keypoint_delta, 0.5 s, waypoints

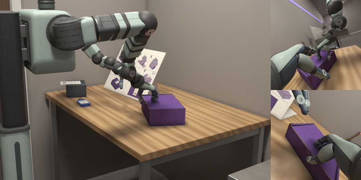R 58 459 1589, 3 97 24, 90 -13 42, 45, tips 13 11 105, 17 68 105, 4 69 105, -10 69 102. L -28 397 1671, 17 71 -69, -81 49 32, 81, tips 13 8 104, 18 -87 105, 3 -88 105, -10 -88 102. Base. Camera 1307, 0 25 97, 100 -1 0

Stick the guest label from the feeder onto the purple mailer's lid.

R490433499501499501493502498t500500499i500500500m500499500r500500500 L501501500500499500500499501t500500501i500499500r500499500 B500500500
